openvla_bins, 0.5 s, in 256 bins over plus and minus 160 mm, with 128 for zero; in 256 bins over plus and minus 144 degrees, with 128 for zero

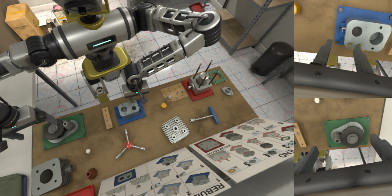R -406 115 517, 1 45 89, -88 42 -21, 110. L -51 4 708, 1 45 89, -97 23 -11, 46. Base. Camera 736, -1 -45 -89

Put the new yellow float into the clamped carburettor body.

128 128 128 128 128 128 255 198 127 127 128 105 84 108 128 128 128
